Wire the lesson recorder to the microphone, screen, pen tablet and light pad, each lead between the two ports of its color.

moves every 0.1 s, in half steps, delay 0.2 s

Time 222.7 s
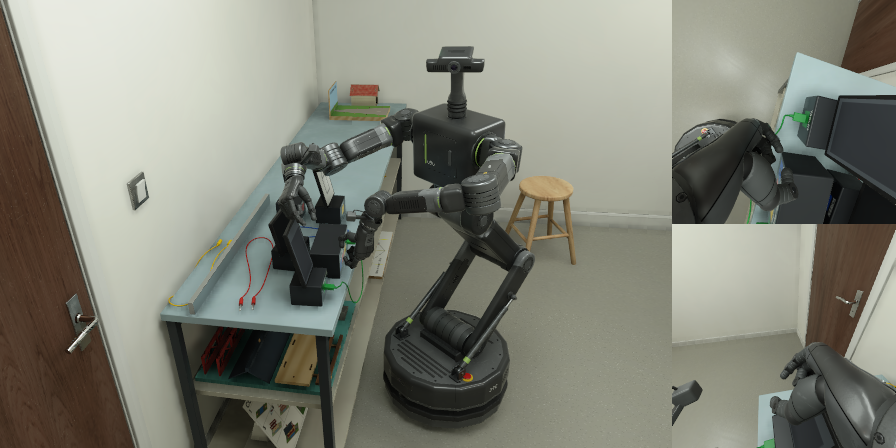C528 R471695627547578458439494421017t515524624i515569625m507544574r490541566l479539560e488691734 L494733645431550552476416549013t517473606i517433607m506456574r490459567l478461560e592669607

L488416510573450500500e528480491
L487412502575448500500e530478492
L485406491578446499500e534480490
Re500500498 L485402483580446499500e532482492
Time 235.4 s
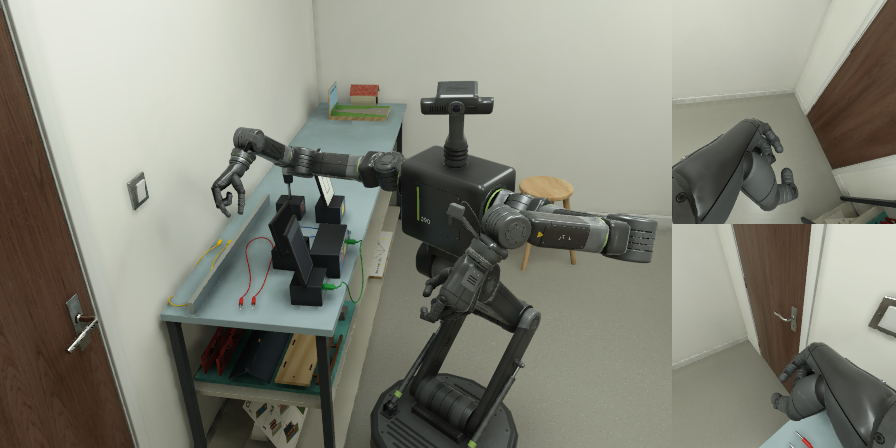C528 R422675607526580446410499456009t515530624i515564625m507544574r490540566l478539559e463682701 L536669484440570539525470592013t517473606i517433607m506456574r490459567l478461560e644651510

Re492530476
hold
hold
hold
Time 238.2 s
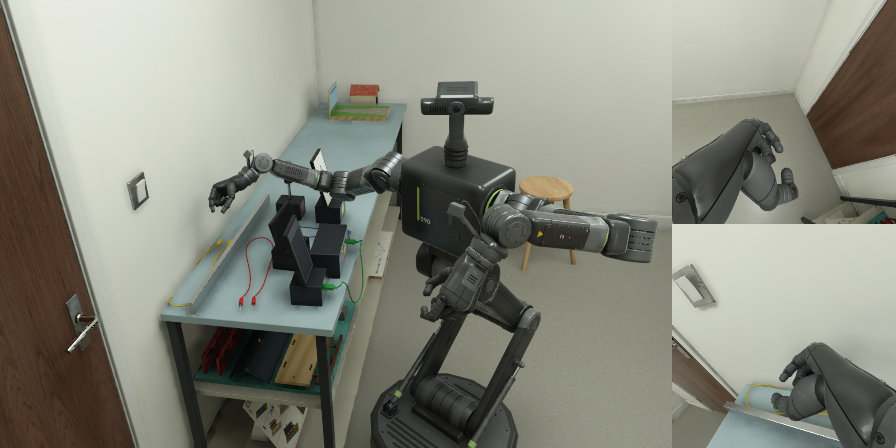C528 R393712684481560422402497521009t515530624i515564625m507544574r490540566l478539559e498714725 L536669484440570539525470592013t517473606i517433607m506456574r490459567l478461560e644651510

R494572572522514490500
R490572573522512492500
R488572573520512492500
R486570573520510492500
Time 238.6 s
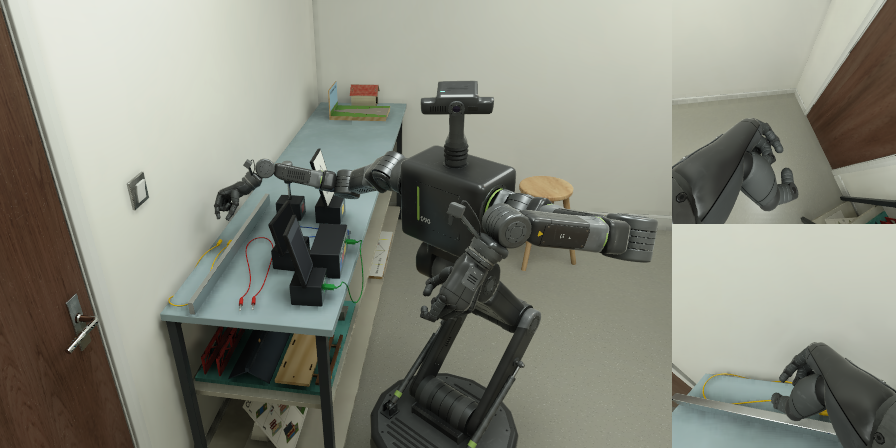C528 R392727700478573435405498531009t515530624i515564625m507544574r490540566l478539559e502713727 L536669484440570539525470592013t517473606i517433607m506456574r490459567l478461560e644651510

R484566574520510492500
R482564574518508491500
R484550560514508492500
R490534543511506496500
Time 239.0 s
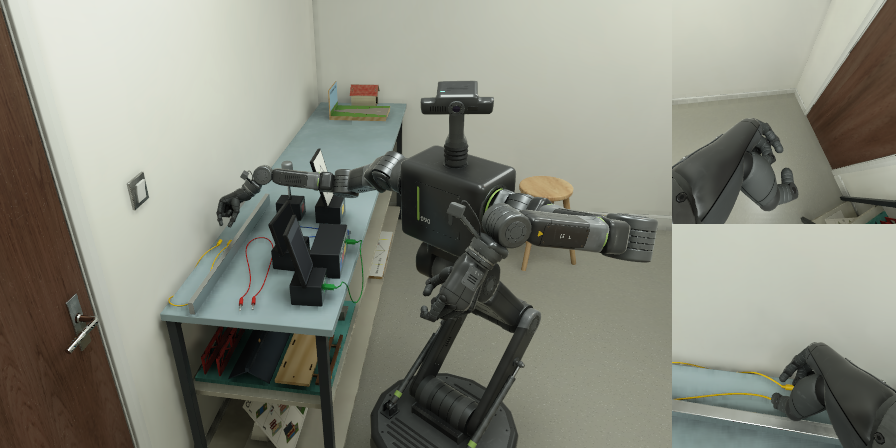C528 R389742716478582447407499537009t515530624i515564625m507544574r490540566l478539559e500712727 L536669485440570539525470592013t517473606i517433607m506456574r490459567l478461560e644651510

R496518522
R499504506
hold
hold
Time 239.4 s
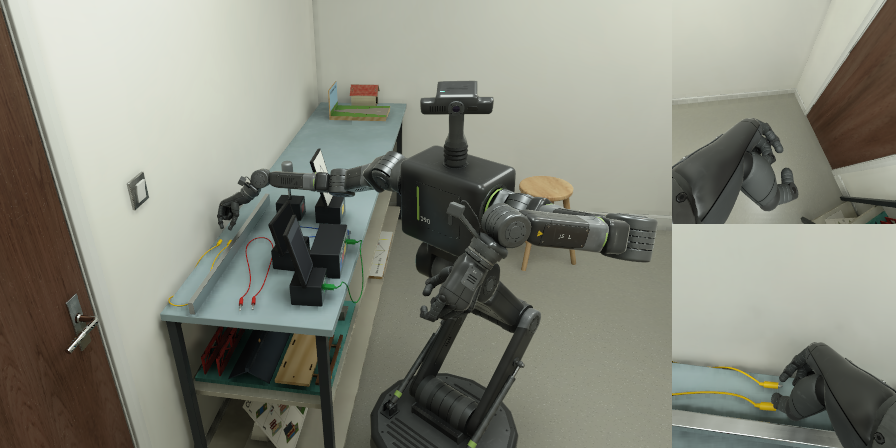C528 R387749724479586453408500540009t515530624i515564625m507544574r490540566l478539559e497711725 L536669485440570539525470592013t517473606i517433607m506456574r490459567l478461560e644651510

hold
hold
R499498496
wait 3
R487512495500500498500
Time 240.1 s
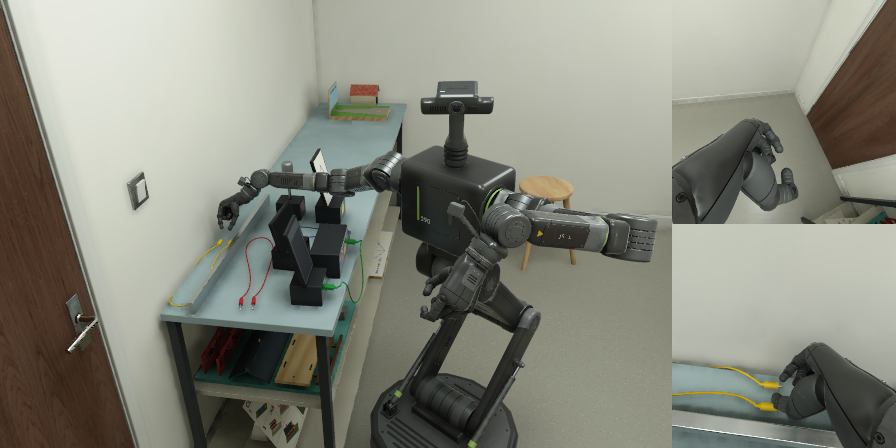C528 R387749724479586453408500540009t515530624i515564625m507544574r490540566l478539559e497711725 L536669485440570539525470592013t517473606i517433607m506456574r490459567l478461560e644651510

R474526495
R468534496498500500500
R470534496
R479532494
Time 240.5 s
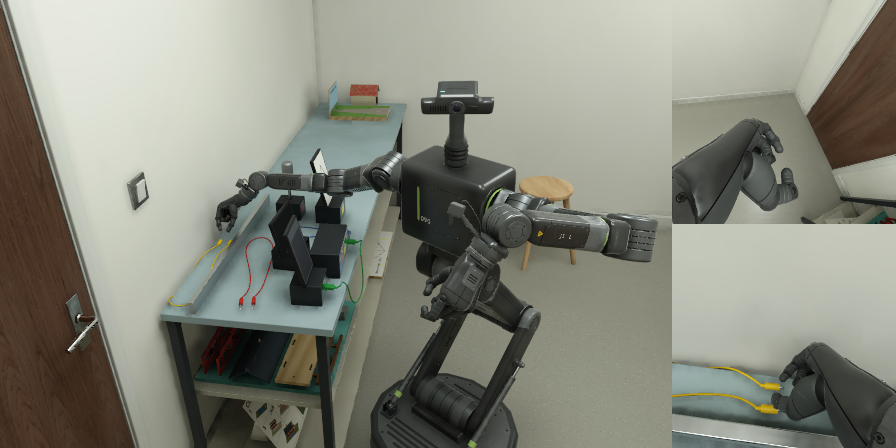C528 R385752724480586453408500540009t515530624i515564625m507544574r490540566l478539559e494711724 L536669485440570539525470592013t517473606i517433607m506456574r490459567l478461560e644651510

R491528492
R498524491
R500520492
R499514494
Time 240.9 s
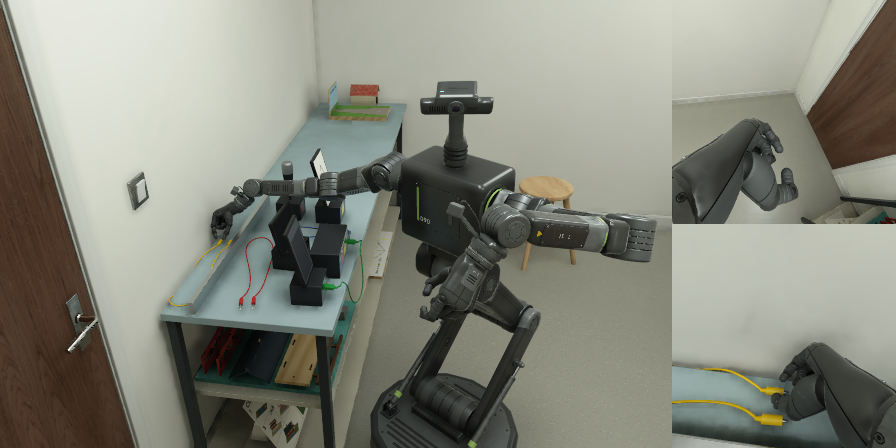C528 R380760723480585452408501539009t515530624i515564625m507544574r490540566l478539559e488712718 L536669484440570539525470592013t517473606i517433607m506456574r490459567l478461560e644651510

R501508496
R500502498
Rt499499500
hold
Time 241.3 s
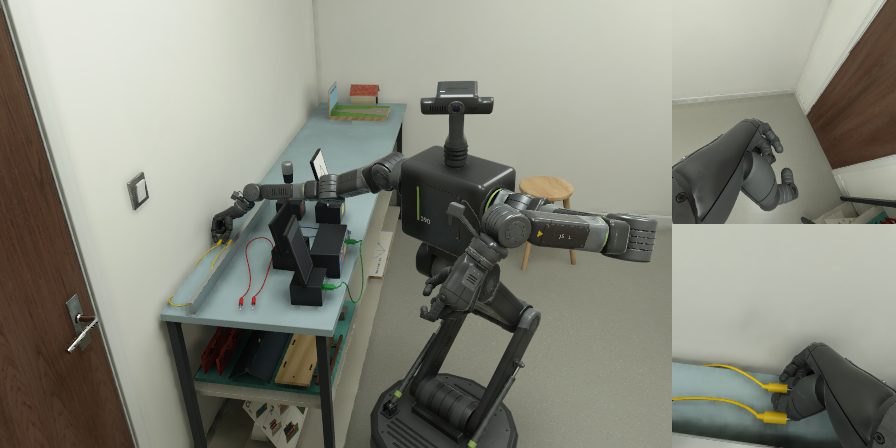C528 R380762722480585452408500540009t516530624i515564626m507544574r490540566l478539559e487713717 L536669484440570539525470592013t517473606i517433607m506456574r490459567l478461560e644651510

hold
hold
R500502498
hold
hold
Rt499498500
Rt498498500
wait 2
Rt499504500i500495500
hold
Rt500504500i501494500
Rt500504500i501494500
Rt500504500i501494500
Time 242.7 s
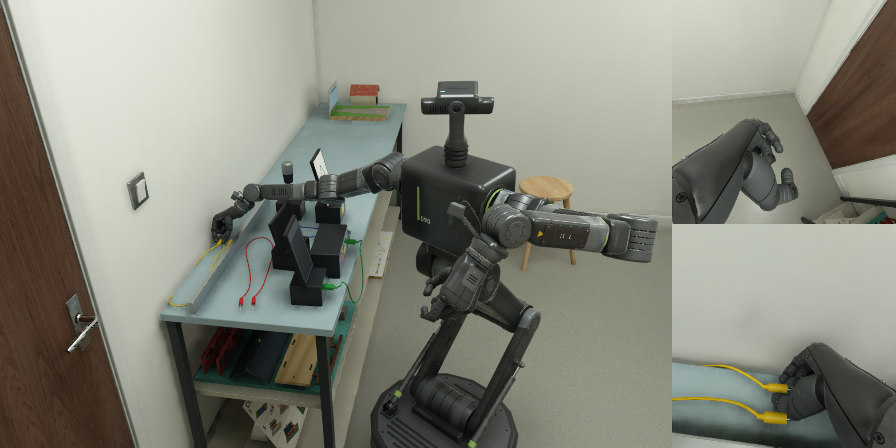C528 R380762722479585452408500540006t515531624i515561626m507544574r490540566l478539559e487713717 L536669484440570539525470592013t517473606i517433607m506456574r490459567l478461560e644651510

Rt499500500i500498500
Rt500504499i501495498
Rt500509497i501491496m500500497r500500497l501500497
hold
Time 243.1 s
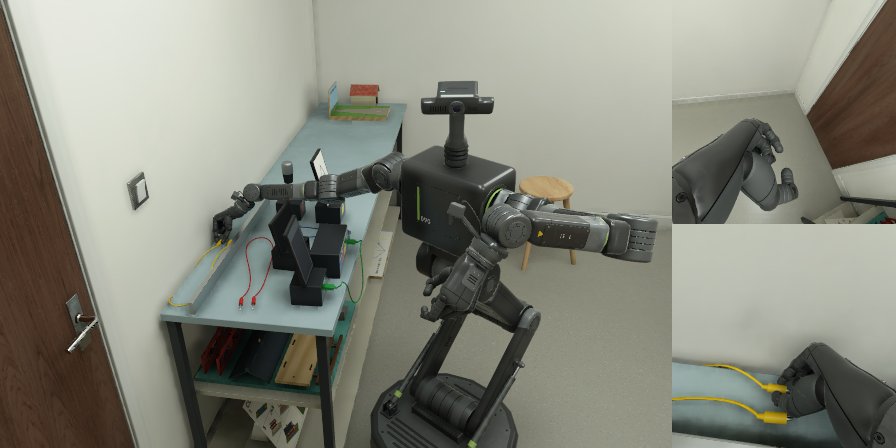C528 R380762722479585452408500540003t516532625i516557626m507544574r490540566l478539559e487713717 L536669484440570539525470592013t517473606i517433607m506456574r490459567l478461560e644651510

Rt499510497i501492497m500500497r500500497
R500502498m500500497r500500497l501500498
Rm500500497l501500498
Rm500500497r500500497l500500498
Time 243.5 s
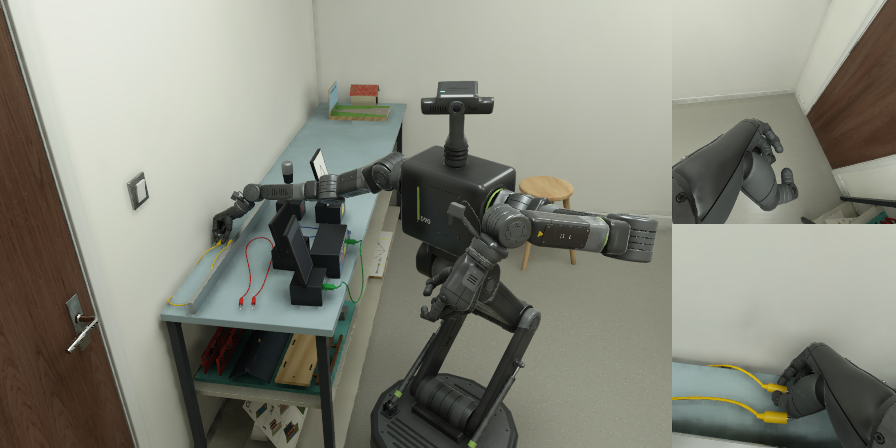C528 R380762722480585452408500540001t516533624i516556625m507544570r490540562l479539556e487713717 L536669484440570539525470592013t517473606i517433607m506456574r490459567l478461560e644651510

Ri501493498m500500497r500500497l500500498
R500504498t500508498i501494498m500500497l500500498
R500506498t500507498m500500497r499501498l500501498
Rt499506498i501494498l500501499
Ri501495499m499500500r499502500l500501500
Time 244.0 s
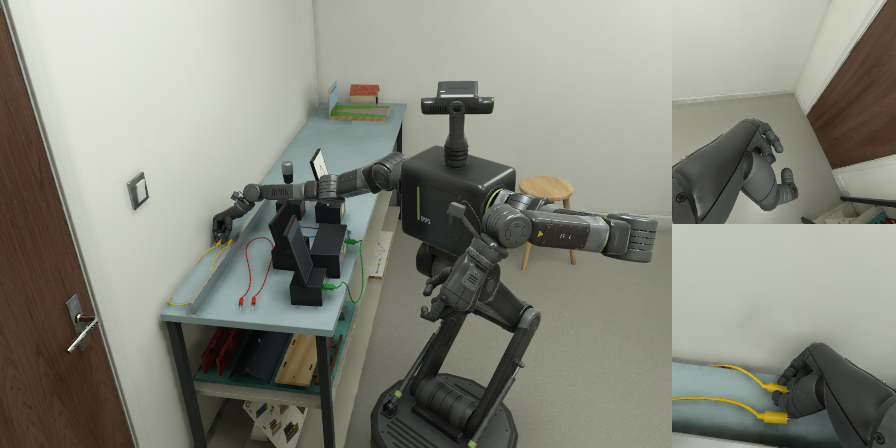C528 R380762722480585452408500540002t516533624i516556625m507544566r491540559l479539553e487713717 L536669484440570539525470592013t517473606i517433607m506456574r490459567l478461560e644651510

R500508498t499506499m500500501r500501501
Rm500500502l500500501
Rt499505499r500500501
hold
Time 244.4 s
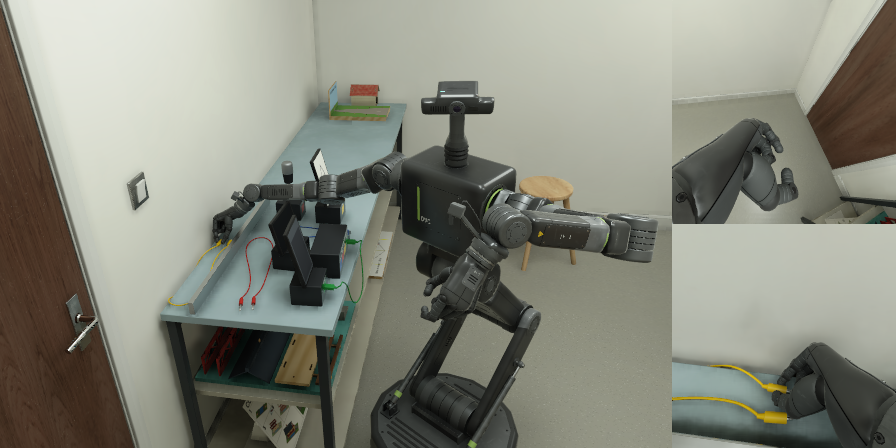C528 R380762722479585452408500540002t516533625i516556626m507544566r490542559l478541553e487713717 L536669484440570539525470592013t517473606i517433607m506456574r490459567l478461560e644651510

Rm500500501r500500501l501500501
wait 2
Rt499510497i501491497
Rt500517495i502484494
Rt500521492i503480491m500500498r500501498l500501498
Rm500500497r500501497
hold
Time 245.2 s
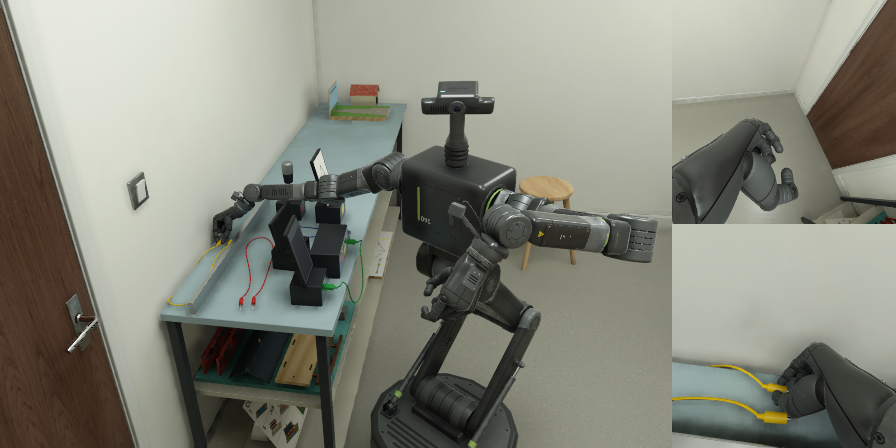C528 R380762722479585452408500540001t516534624i518555626m507544567r490542560l479541554e487713717 L536669484440570539525470592013t517473606i517433607m506456574r490459567l478461560e644651510

Rt501520493i495482492m500501498r500501498l500500498
Rt503519493i493482492m500501498
R500502500t503511497i494490496m500500499
Rt505506499i499494498m500499501r500499501l500500501
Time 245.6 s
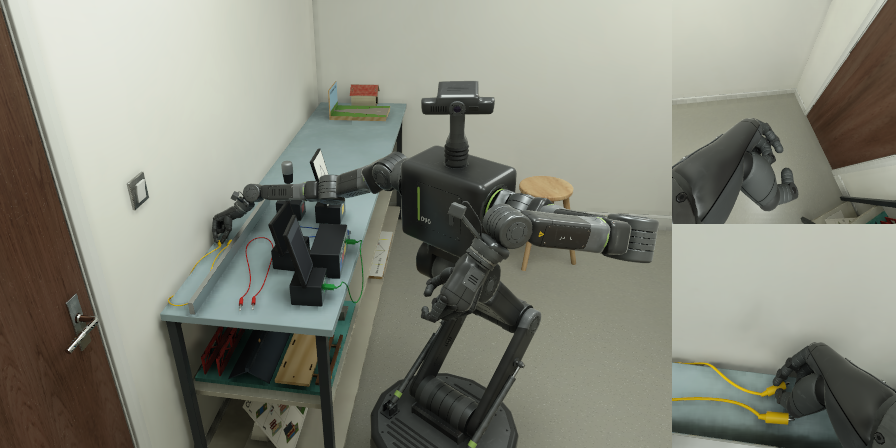C528 R379762721479585452408500540000t510537623i518552625m507545564r490543557l478541551e487713717 L536669484440570539525470592013t517473606i517433607m506456574r490459567l478461560e644651510

R504508501t506505499i501495498m500499503r500499502l501499503
R506504499i501495498m500499504r500499503
R506496499
R507486497t503507498m500500503r500499502l500500502
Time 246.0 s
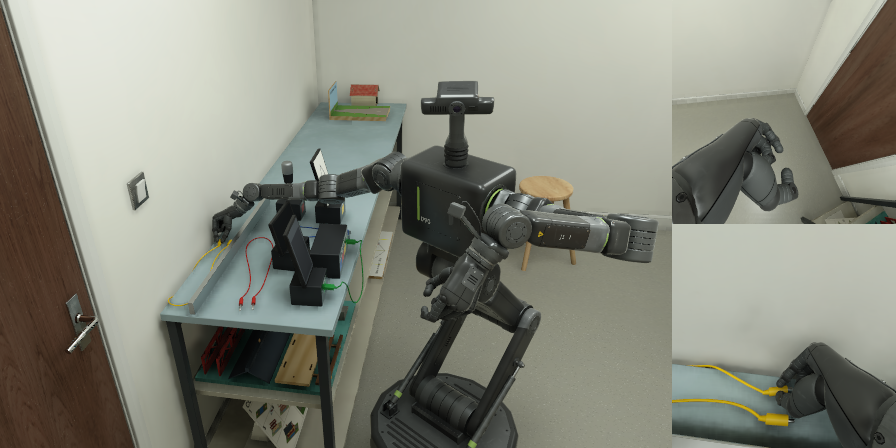C528 R380761721479585452408500540000t511535624i517553625m507544565r490542558l479541553e487713717 L536669484440570539525470592013t517473606i517433607m506456574r490459567l478461560e644651510

R507476497t501507498r500499502
R509472496t501504499
R509474496t502504499i501496499
R507484497t501499501i500501501m500500506r500499505l501499504
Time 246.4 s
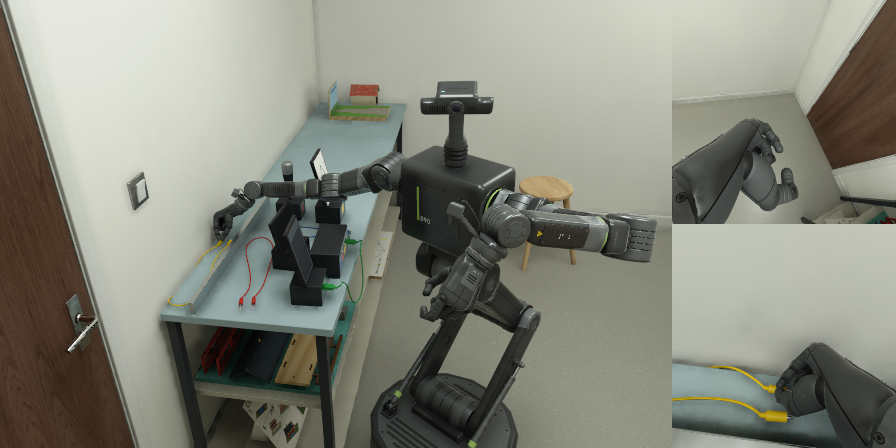C528 R381758721480585452408500540000t514539623i517550624m507544569r490541561l478540555e490712720 L536669485440570539525470592013t517473606i517433607m506456574r490459567l478461560e644651510

R502492498t500501501i499500501
Rt500502501i499500501
Rt500504500i500499500l500500501
R500498498t500495500i499508500
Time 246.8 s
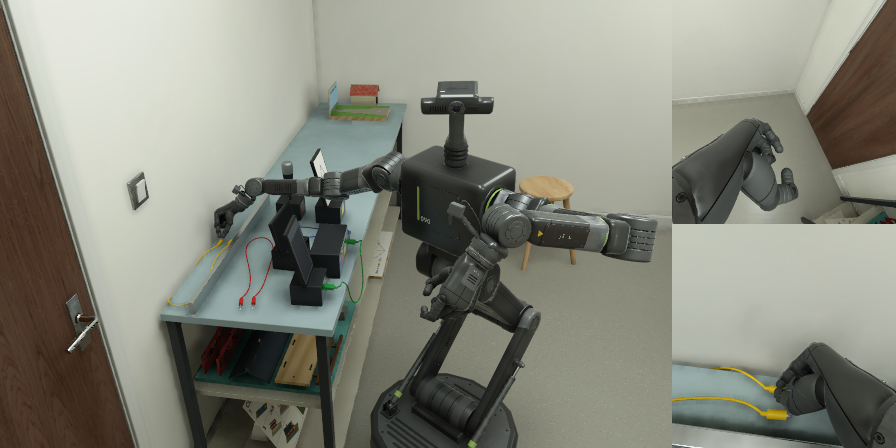C528 R382756721480585452408500540000t515538624i517552626m507544574r490540566l479539559e491712721 L536669485440570539525470592013t517473606i517433607m506456574r490459567l478461560e644651510

Rt501490500i499513500
hold
Rt500494500i499507500
hold
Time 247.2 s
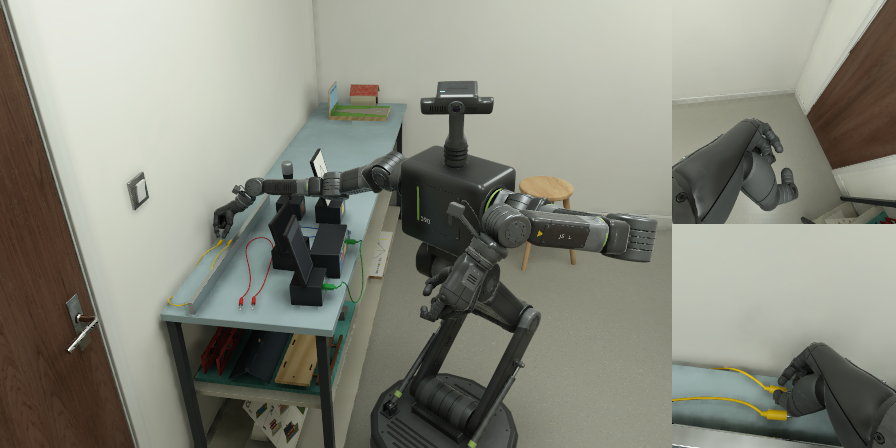C528 R382756721480585452408500540007t515531624i516562626m507544575r490540566l479539559e491712721 L536669485440570539525470592013t517473606i517433607m506456574r490459567l478461560e644651510

hold
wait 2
R498500498511494496500
R495500495522488494500
R491500492526484491500
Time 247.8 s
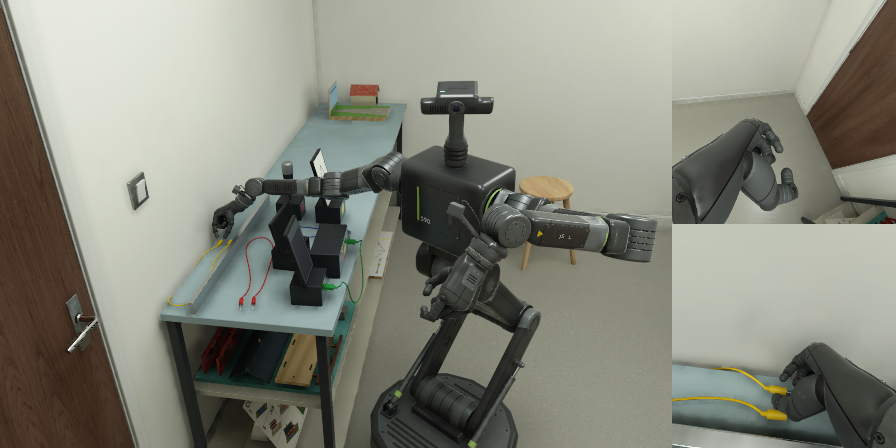C528 R382756721480586452408500539010t515529624i515564626m507544575r490540566l479539559e491711721 L536669485440570539525470592013t517473606i517433607m506456574r490459567l478461560e644651510

R491502492526484491500
R493502495528482491500
R493502495526484493500
R497510495515490495500
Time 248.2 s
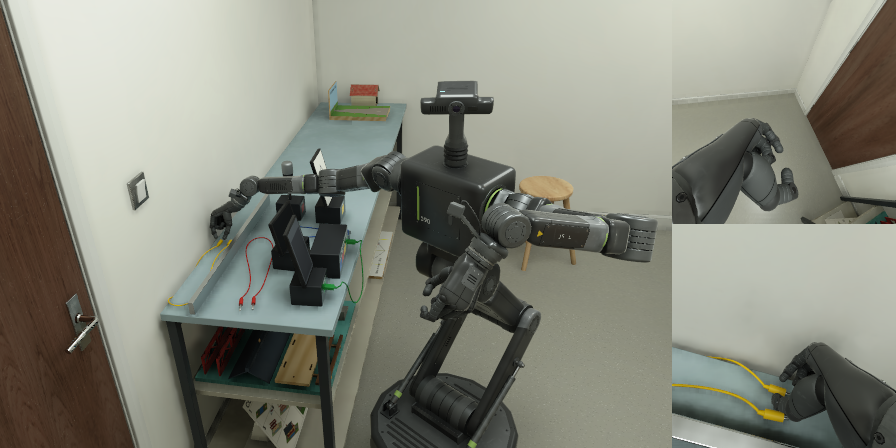C528 R381757721490594467404500529010t515529624i515564626m507544575r490540566l479539559e486706720 L536669484440570539525470592013t517473606i517433607m506456574r490459567l478461560e644651510

R498516498
R502518498
R500514498
R500510498
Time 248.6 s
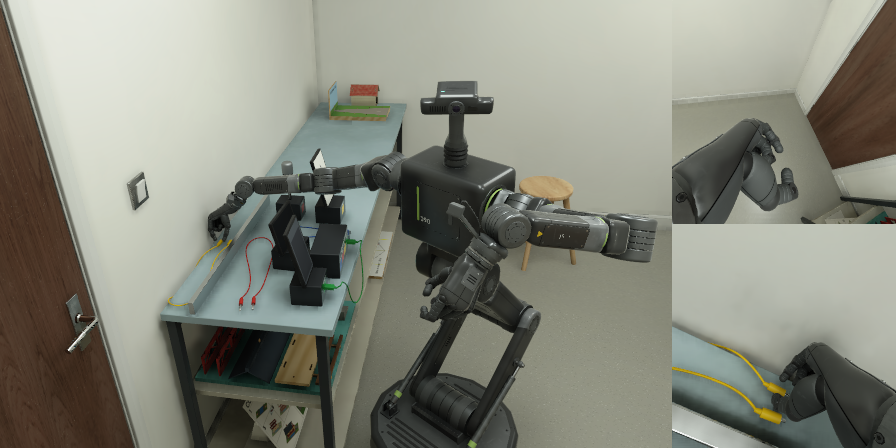C528 R380760720495597476403500523010t515529624i515564626m507544575r490540566l479539559e484706718 L536669484440570539525470592013t517473606i517433607m506456574r490459567l478461560e644651510

R500504498
hold
hold
Rt500505500i500495500
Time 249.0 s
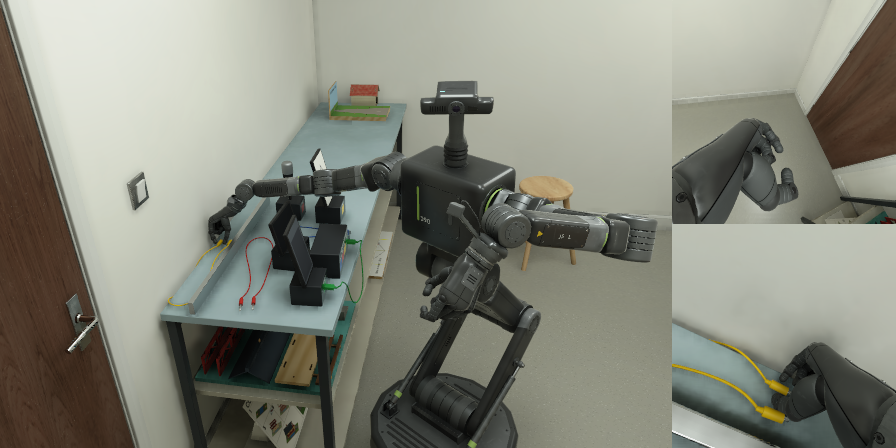C528 R380762720494597475403500523010t515529624i515564626m507544575r490540566l479539559e483707717 L536669484440570539525470592013t517473606i517433607m506456574r490459567l478461560e644651510

hold
Rt500505500i501494500
Rt500505500i501494500
Ri501494500
Rt500502499i500497499
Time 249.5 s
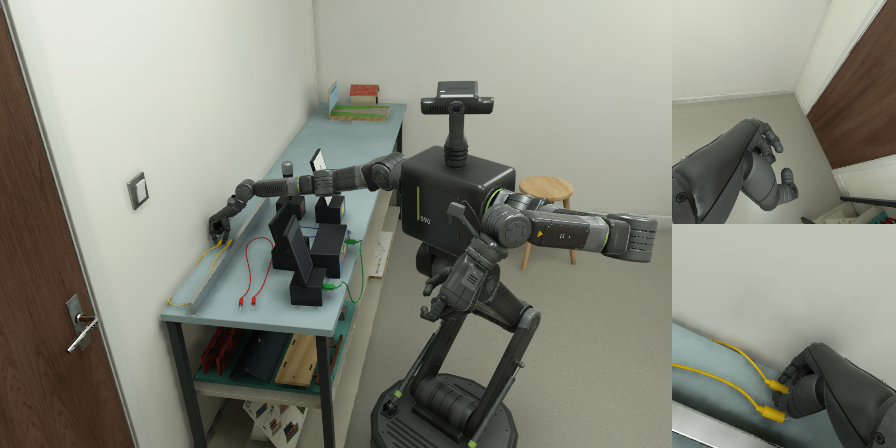C528 R380762720494597475403500523003t515533624i516559626m507544575r490540566l479539559e484707718 L536669484440570539525470592013t517473606i517433607m506456574r490459567l478461560e644651510

Rt500506498i501493497m500500497r500501498l500500499
Ri501494497r500500497l500500497
Rt500507498i501493498m500500497
Rm500500497r500500497
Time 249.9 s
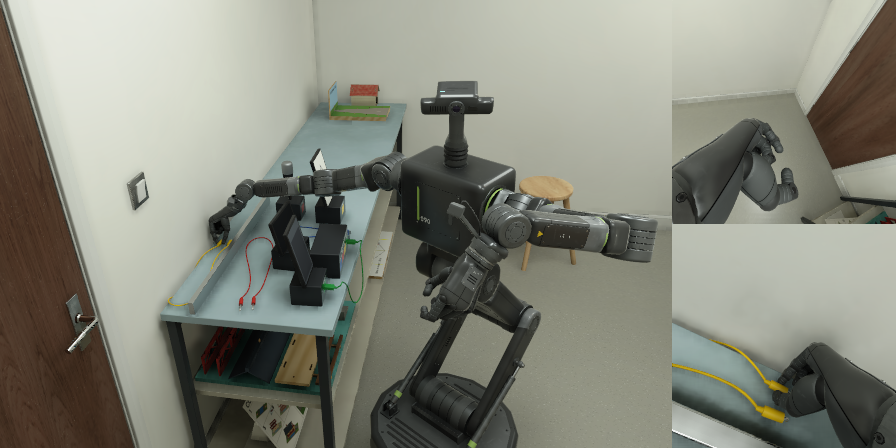C528 R380762720494597475403500523002t515534625i516558626m507544574r490540566l479539559e483707718 L536669484440570539525470592013t517473606i517433607m506456574r490459567l478461560e644651510

Rm500500497r500500497l501501498
hold
Rm500500497r500501498l500501498
hold
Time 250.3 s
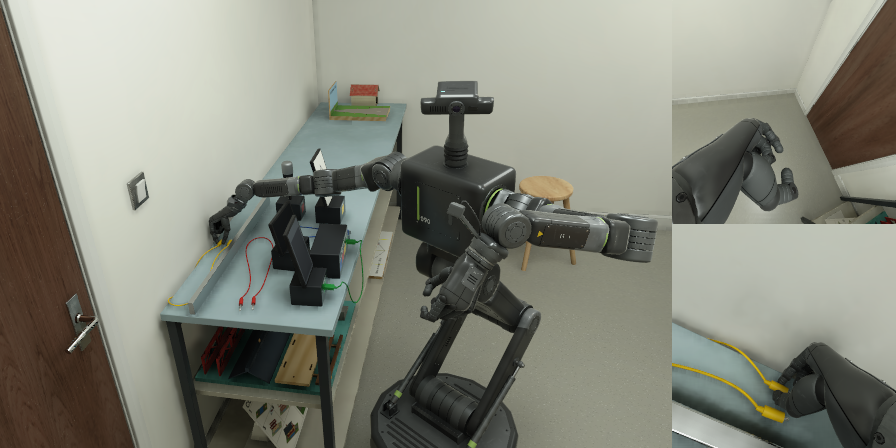C528 R380762720494597475403500523001t515534624i516557626m507544569r491540561l479540555e483707718 L536669484440570539525470592013t517473606i517433607m506456574r490459567l478461560e644651510

R502498502502504500500
R502496509502508500500
R505496515500514500500
R506496520500518500500t501505499i501495499
R508496524500522500500
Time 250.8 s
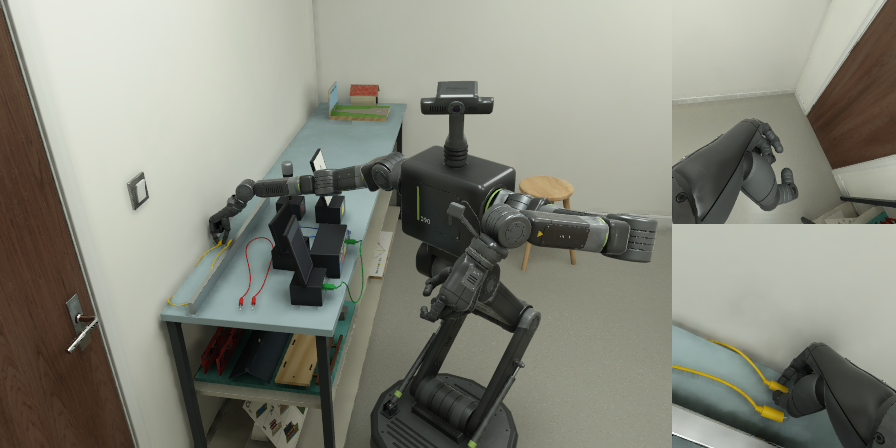C528 R381762722493597476404500527001t515534624i516557626m507544567r491541560l479541554e485707719 L536669484440570539525470592013t517473606i517433607m506456574r490459567l478461560e644651510

R509496526500526500500t501506499
R511496527500528502500i501494498m500500501
R511498527500528500500
R511498527500528500500
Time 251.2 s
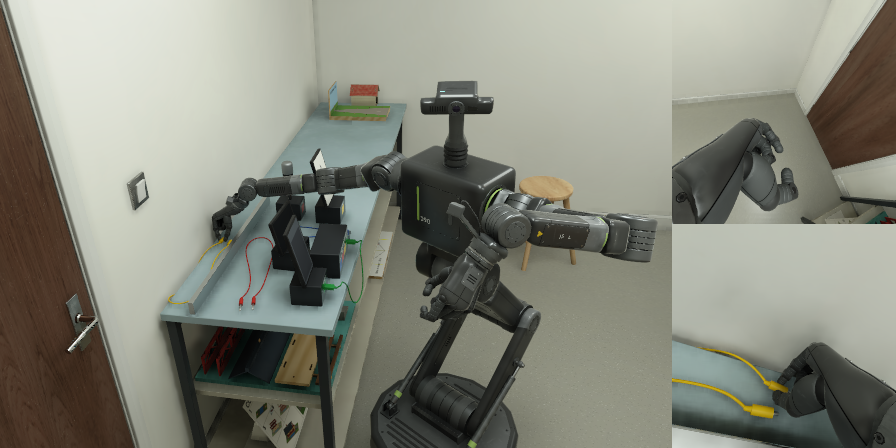C528 R382762726490597477408500540001t515534625i516558626m507544567r491541560l479541554e486706721 L536669484440570539525470592013t517473606i517433607m506456574r490459567l478461560e644651510

R511498527500526500500
R511498527502526500500
R512498525502524500500
R510498520500520500500
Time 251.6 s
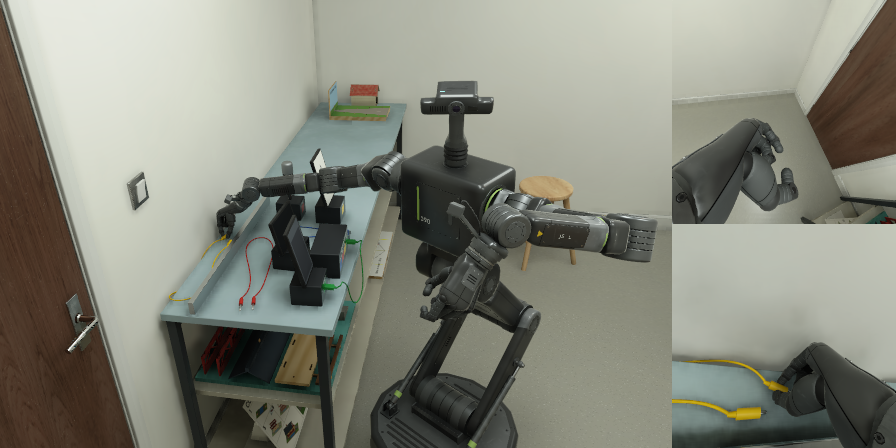C528 R384762733485597479419500559001t515534625i516557626m507544568r491541560l479541554e489706723 L536669484440570539525470592013t517473606i517433607m506456574r490459567l478461560e644651510

R509498514500516500500
R505496507500510500500
hold
hold
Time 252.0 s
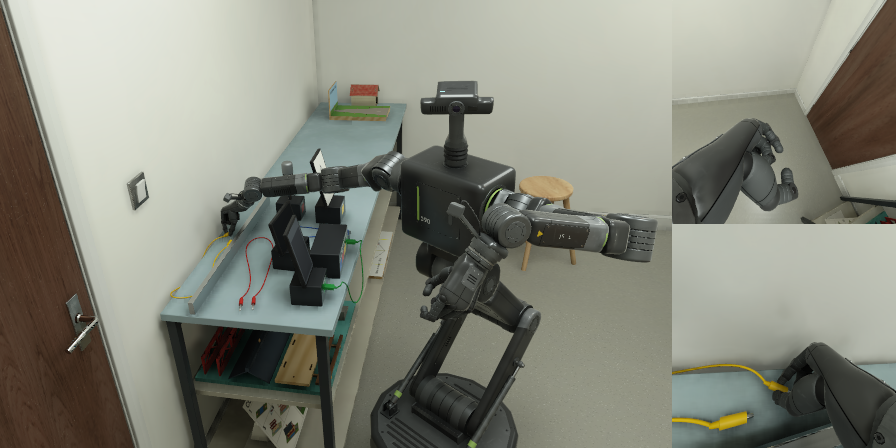C528 R385762737482597482427500569001t515534625i516557626m507544568r491541560l479541554e490707723 L536669485440570539525470592013t517473606i517433607m506456574r490459567l478461560e644651510

hold
R500498498t501503499i500497499
Rt501500500i500499500
Rt500499500i500501500
Rt500498500i500502500
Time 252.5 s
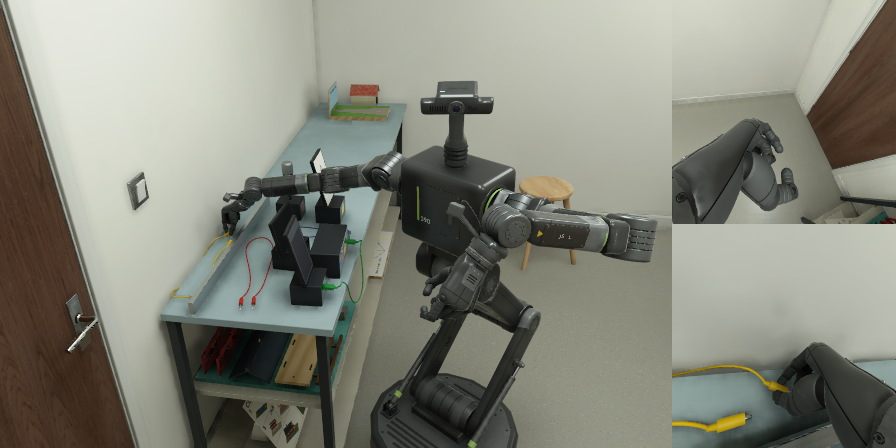C528 R386762737482597482428500570002t515534625i516558626m507544568r491541560l479541554e491707723 L536669485440570539525470592013t517473606i517433607m506456574r490459567l478461560e644651510

Rt500498500i500502500
Rt500497500i500503500
Rt500496500i499506500m500500502r500500502l500500502
Ri499505499r500499504
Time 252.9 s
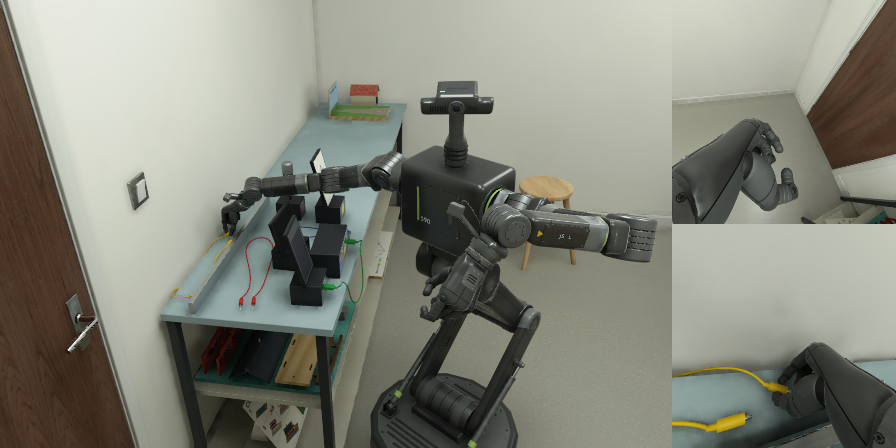C528 R386762737482597482428500570005t515532625i516560626m507544568r491541560l479541554e491707723 L536669485440570539525470592013t517473606i517433607m506456574r490459567l478461560e644651510

Rt500499499m500500502r500499505l500500503
Ri500501500m499500502r500499503
Rm499500502r499500502l500500502
Rm500500502
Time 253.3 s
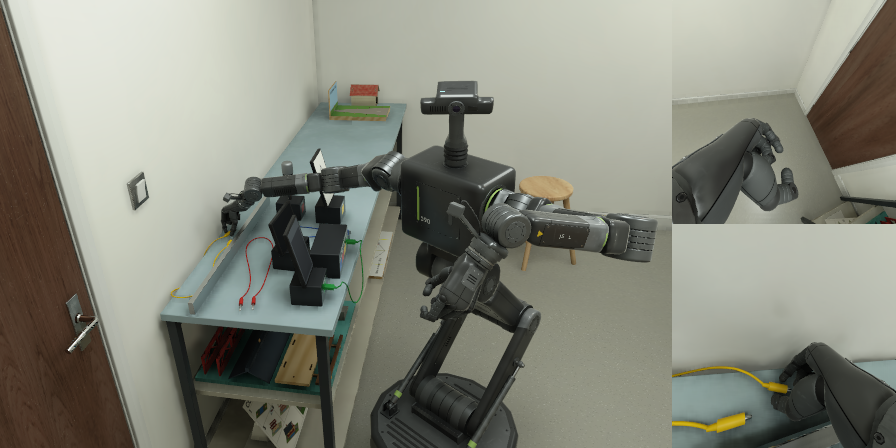C528 R386762737482597482428500570010t515529624i515565625m507544570r491540564l478540557e491707723 L536669485440570539525470592013t517473606i517433607m506456574r490459567l478461560e644651510

Rm500500502r500500501
Rm500500502r500500501l500499501
R500494498
R500486498e499488506
R498470498503500496500l501499501
R499450496510500490500
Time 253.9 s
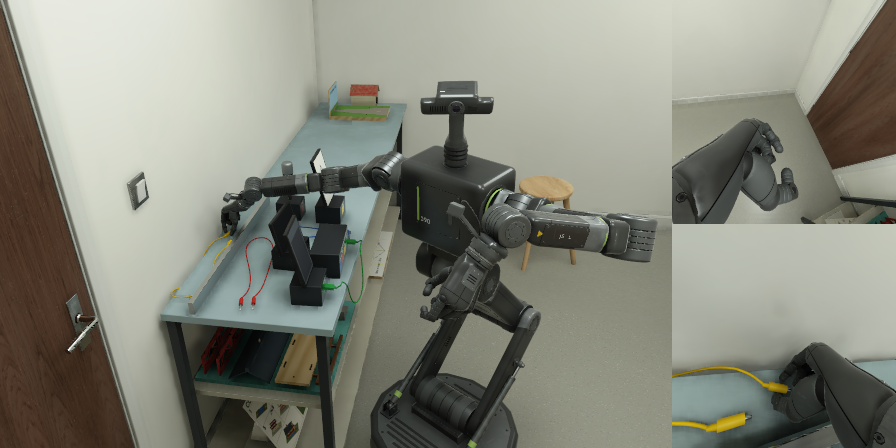C528 R386762737482597482428500570010t515529624i516565626m506544574r490540566l478540559e491707723 L536669485440570539525470592013t517473606i517433607m506456574r490459567l478461560e644651510

R512436500515500485500
R539432510518500483500
R560442518518500481500
R567458521518500483500
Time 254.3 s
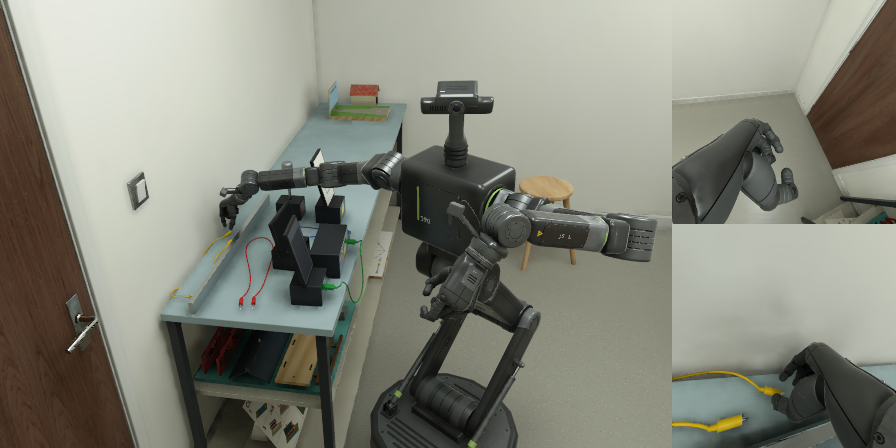C528 R387752738489599489428500570010t515529624i516565626m506544574r490540566l479539560e491700726 L536669484440570539525470592013t517473606i517433607m506456574r490459567l478461560e644651510

R554472517515500487500
R529488510
hold
hold
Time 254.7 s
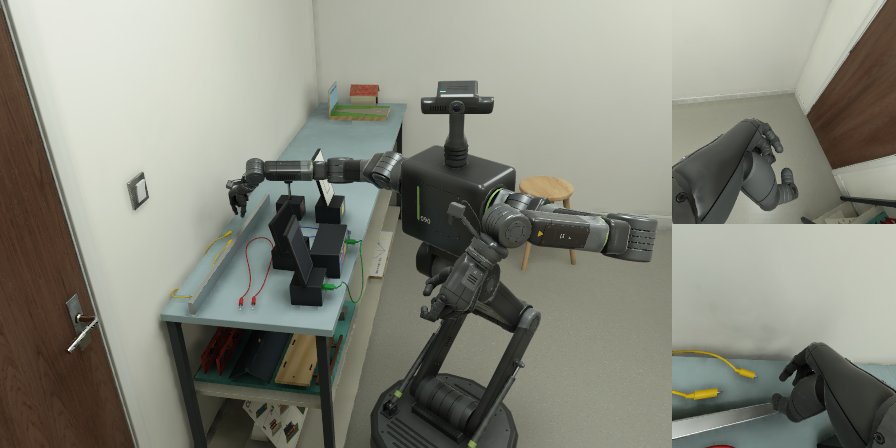C528 R399745742499600499428499570010t515529624i516565626m506544574r490540566l479539560e496701730 L536669485440570539525470592013t517473606i517433607m506456574r490459567l478461560e644651510

hold
hold
Rt500496502i499505501
Rt500483503i499519502
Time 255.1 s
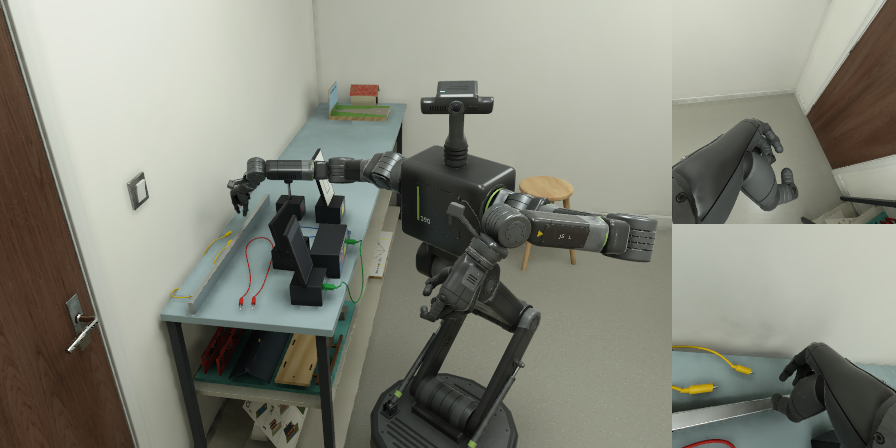C528 R399744743500600500428500570010t515529624i516565626m506544574r490540566l479539560e496701730 L536669485440570539525470592013t517473606i517433607m506456574r490459567l478461560e644651510

Rt500470501i499532500
Rt500466498i500533497
Rt501475496i501522496
Rt500486497
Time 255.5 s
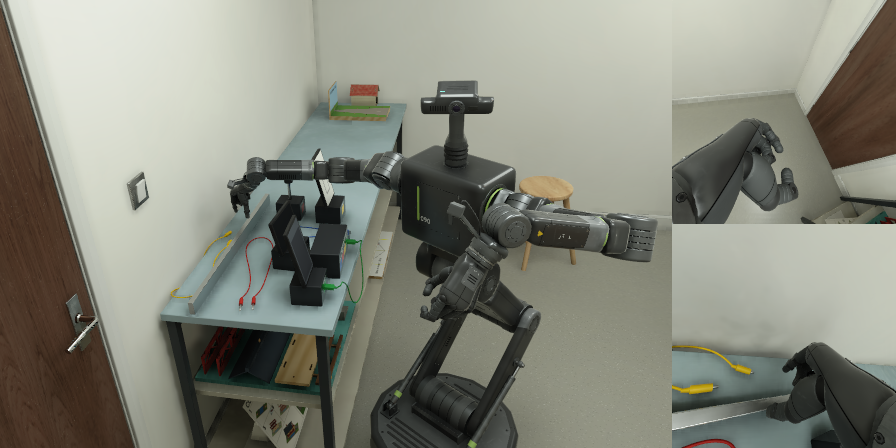C528 R399744743500600500428500570045t515507627i514591627m506544574r490540566l479539560e496701730 L536669485440570539525470592013t517473606i517433607m506456574r490459567l478461560e644651510

hold
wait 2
Rt500504502i499490502
Rt500510502i499485502
Rt500511501i500484497
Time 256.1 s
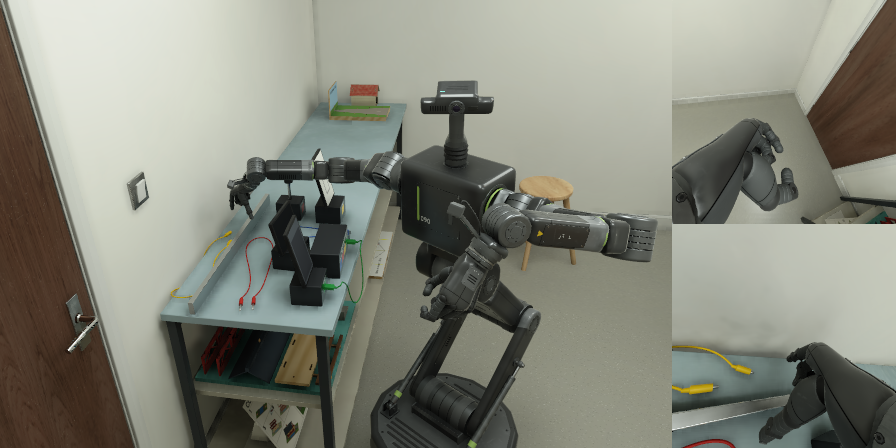C528 R399744743500600500428500570072t515487623i515605624m506544574r490540566l479539560e496701730 L536669485440570539525470592013t517473606i517433607m506456574r490459567l478461560e644651510

Rt500512500i500489492
R501498496500502500500i501489485
Ri501489486
R499500496t500501498i501490491
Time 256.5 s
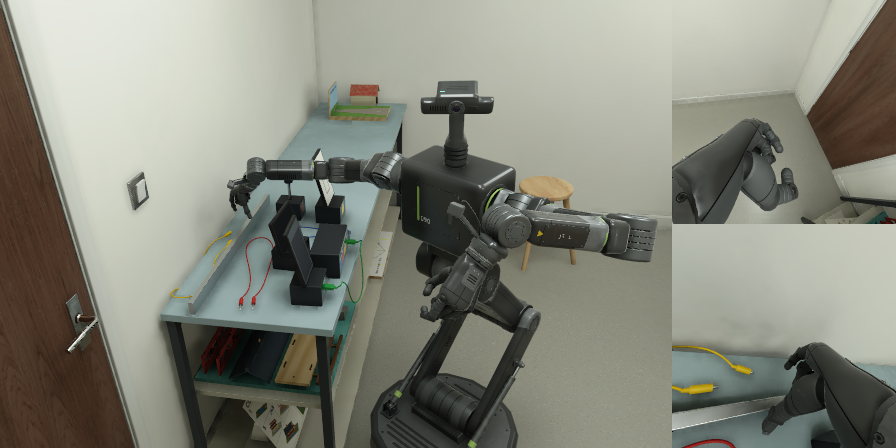C528 R399744743500600500428500570048t515502626i515585620m506544574r490540566l479539560e496701730 L536669485440570539525470592013t517473606i517433607m506456574r490459567l478461560e644651510

Rt500505493i501490496
R498500498t501511485i501494499
R497498495500502500500t501511484i501495500
R497500495t501510488i501496500
